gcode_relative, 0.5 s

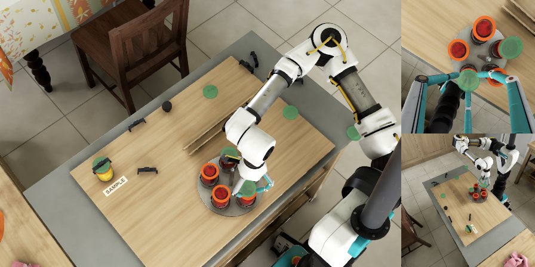R 338 50 127, 0 0 -100, 7 -100 0, 52, tips 0 -32 199, 29 16 199, -29 17 199. Base. Camera 33 515 1461, 36 -32 -88, -67 -75 0

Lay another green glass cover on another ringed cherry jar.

G91 G1 X-1.3 Y-0.1 Z-14.1 A0.0 B0.0 C0.0 S37.4
